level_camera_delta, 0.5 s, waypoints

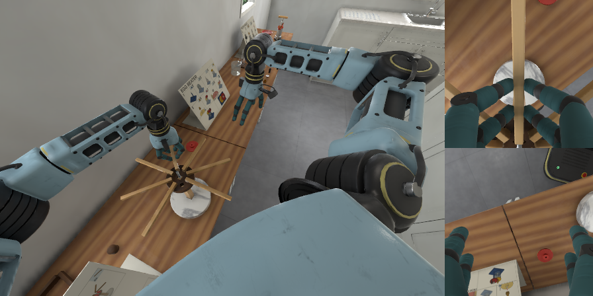R 104 400 467, 0 100 -1, -65 -1 -76, 112, tips 18 -66 131, 19 67 131, -19 66 131, -19 -66 131. L -187 467 308, 0 100 2, 93 0 37, 6, tips 19 11 130, 19 -12 130, -19 -11 131, -19 12 131. Base. Camera 739, 0 81 58, 100 0 0

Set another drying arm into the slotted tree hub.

R500500500500500500500t500500500i500500500m500500500r500500500 L501512500500500500494t500489495i500518492m500518491r500481491 B500500500
